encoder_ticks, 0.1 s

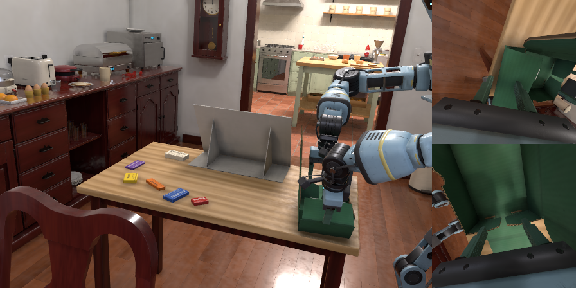R joints 102 21 -108 90 82 -69 -7, 476 -77 84, 0 1 -100, 98 -18 0, 75. L joints 103 38 -109 82 110 -55 24, 525 185 95, -7 -37 -93, -16 -91 38, 45. Torso joints 460. Base. Camera 846 1183 619, 1 -95 -32, -100 -3 5
3207,2283,819,3076,2983,1264,1963,75,3216,2486,807,2977,3297,1419,2320,45,460,0,0,2048

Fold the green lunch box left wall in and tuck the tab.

3200,2282,817,3067,2986,1267,1956,75,3192,2484,830,2967,3322,1430,2293,45,459,0,0,2048
